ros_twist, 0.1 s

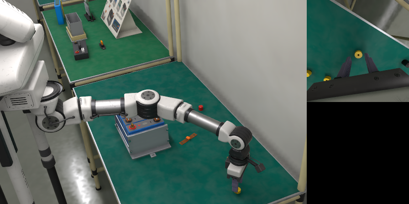R 902 -163 40, -1 1 -100, -51 -86 0, 40. Base. Camera 643 -1204 1160, -2 82 -57, 100 -4 -8

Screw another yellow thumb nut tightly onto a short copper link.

twist: {linear: {x: 0.004, y: -0.006, z: -0.015}, angular: {x: 0.00, y: 0.00, z: 0.00}}
gripper: {position: 0.040}
cmd_vel: {linear: {x: 0.000, y: 0.000}, angular: {z: 0.00}}
